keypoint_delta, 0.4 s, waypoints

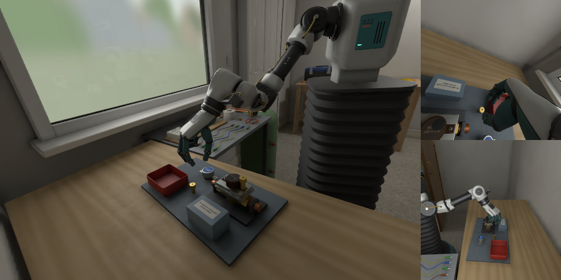R -58 271 491, 0 100 -1, -94 0 -35, 26, tips 15 26 124, 24 67 126, 6 67 125, -10 40 66, -22 39 59. Base. Camera 412, -3 40 92, 100 8 0

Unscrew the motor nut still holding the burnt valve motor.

R606497439498500479502500521t500500500i500500500m500500500r500500499l500500500 B500500500
